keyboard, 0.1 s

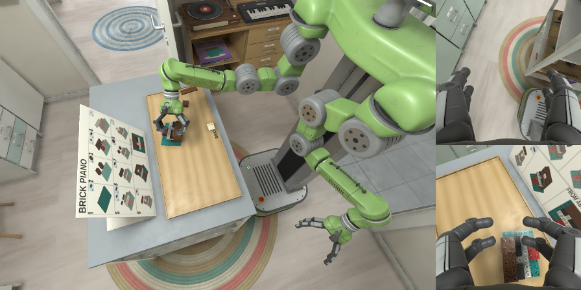R -192 715 445, -8 79 -61, -99 0 13, 44, tips 18 -30 131, 18 30 131, -18 30 131, -18 -30 131. L 380 844 36, -45 84 -31, -55 2 84, 126, tips 18 74 147, 18 -74 147, -18 -74 147, -18 74 147. Base. Camera 835, 1 88 48, 100 -1 0

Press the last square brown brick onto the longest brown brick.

R> d1 q4 x1
